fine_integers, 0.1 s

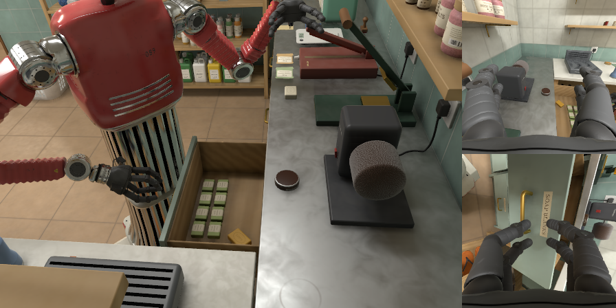R 247 -90 144, 47 72 -52, 28 44 85, 24, tips 19 -20 146, 18 20 146, -18 20 147, -18 -20 146. L 330 430 532, 79 -61 -7, -61 -79 0, 126, tips 18 74 147, 18 -74 147, -18 -74 147, -18 74 147. Camera 1081 -366 963, -63 44 -64, 62 78 -7
24744,-8995,14385,7135,24149,13572,2411,1850,-2020,14640,1842,1991,14644,-1842,2047,14676,-1842,-1993,14647,33001,43029,53166,19120,-6540,17834,12610,1842,7401,14656,1842,-7409,14653,-1842,-7409,14653,-1842,7409,14653

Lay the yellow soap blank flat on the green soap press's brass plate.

24771,-8982,15002,7147,24134,13577,2430,1875,-2038,14642,1842,1958,14610,-1842,2013,14666,-1842,-2033,14642,33007,43017,53797,19130,-6553,17831,12610,1842,7402,14656,1842,-7410,14652,-1842,-7410,14652,-1842,7410,14652
